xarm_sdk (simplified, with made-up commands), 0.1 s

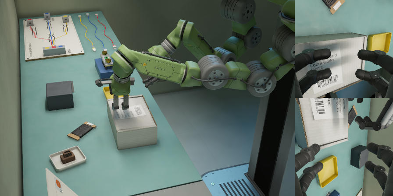R 551 -94 183, 74 -1 -67, 67 -1 74, 79, tips 19 -48 147, 18 47 146, -18 47 147, -18 -47 147. L 658 -17 135, 4 -45 -89, -8 -89 45, 39, tips 18 28 131, 18 -27 131, -18 -28 130, -18 28 131. Base. Camera 901 1200 891, -24 -82 -52, -96 29 0
right.set_servo_cartesian([550.9, -94.0, 183.2, 132.2, -0.1, 89.0])
right.set_gripper_position(531)
right.move_thumb(18.7, -47.6, 146.8)
right.move_index(18.4, 47.2, 146.5)
right.move_middle(-18.4, 46.9, 146.6)
right.move_ring(-18.4, -47.2, 146.8)
left.set_servo_cartesian([658.4, -17.1, 135.1, 153.2, -4.1, -2.9])
left.set_gripper_position(265)
left.move_thumb(18.1, 27.9, 130.8)
left.move_index(18.4, -27.4, 130.6)
left.move_middle(-18.4, -28.1, 130.3)
left.move_ring(-18.4, 27.6, 130.6)
base.move(0.0, 0.0, 0.0)

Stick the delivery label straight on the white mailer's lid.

right.set_servo_cartesian([561.9, -123.6, 195.0, 134.5, 0.3, 88.0])
right.set_gripper_position(530)
right.move_thumb(18.6, -48.0, 146.6)
right.move_index(18.4, 47.1, 146.5)
right.move_middle(-18.4, 46.9, 146.7)
right.move_ring(-18.4, -47.3, 147.0)
left.set_servo_cartesian([655.7, -11.6, 128.5, 160.7, -2.8, -3.4])
left.set_gripper_position(277)
left.move_thumb(18.1, 33.9, 132.8)
left.move_index(18.4, -26.4, 130.6)
left.move_middle(-18.4, -26.1, 130.3)
left.move_ring(-18.4, 25.6, 130.6)
base.move(-0.1, 0.1, 0.0)
